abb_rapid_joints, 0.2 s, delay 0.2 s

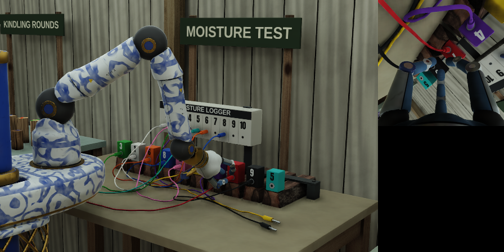R joints 57 50 9 120 -54 -49 -6, 523 -280 876, 87 0 -50, 49 17 85, 22, tips 0 -19 147, 17 10 146, -17 9 146. Torso joints 564. Base. Camera -922 -1344 1364, 75 64 -18, 65 -76 1
MoveAbsJ [57.3,50.4,9.4,120.3,-54.3,-48.5,-5.9], vmax, fine, tool0;
g_MoveTo 22.5;
Set_thumb [0.0,-19.4,146.6];
Set_index [16.6,9.9,146.5];
Set_middle [-16.6,9.4,146.3];
Set_torso [563.8];
Set_base [0.0,0.0,0.0];

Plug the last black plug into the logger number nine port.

MoveAbsJ [54.7,40.4,9.5,125.6,-42.2,-36.8,1.0], vmax, fine, tool0;
g_MoveTo 22.6;
Set_thumb [0.0,-18.6,147.1];
Set_index [16.4,10.1,146.3];
Set_middle [-16.4,9.5,146.2];
Set_base [-0.2,0.0,0.0];
